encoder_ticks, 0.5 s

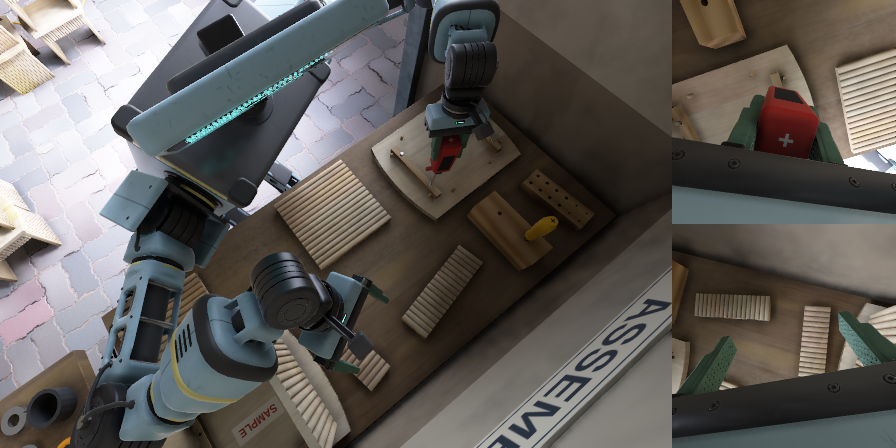R joints 148 60 -82 121 -91 92 -119, 502 -266 296, 53 3 -85, 2 -100 -3, 110. L joints 141 45 -89 109 104 -86 8, 503 161 211, 12 -19 -97, -84 -54 0, 42. Torso joints 308. Base. Camera 497 -289 880, -20 27 -94, 89 44 -6
3732,2732,1115,3429,1009,3090,694,110,3653,2555,1034,3284,3236,1075,2137,42,308,0,0,2048

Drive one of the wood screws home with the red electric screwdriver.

3735,2733,1117,3431,1011,3092,695,110,3687,2557,1033,3286,3267,1057,2142,32,307,0,0,2048
